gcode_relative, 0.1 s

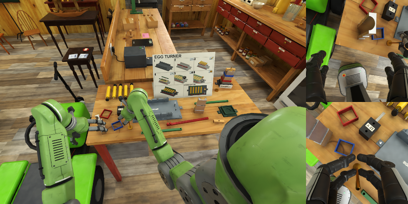R 595 -158 83, 41 15 -90, 34 -94 0, 2, tips 18 -10 144, 18 8 143, -18 9 143, -18 -9 143. L 562 38 136, 19 -25 -95, -16 -96 22, 126, tips 18 74 147, 18 -74 147, -18 -74 147, -18 74 147. Base. Camera 103 -41 737, 59 -34 -73, -50 -86 0

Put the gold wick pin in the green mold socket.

T1 G91 G1 X0.0 Y0.0 Z0.0 A0.0 B0.0 C0.0 S14.3
T1 M100 (thumb) 0.0 -2.1 1.2
T1 M100 (index) 0.0 4.6 1.8
T1 M100 (middle) 0.0 4.7 2.2
T1 M100 (ring) 0.0 -4.9 2.2
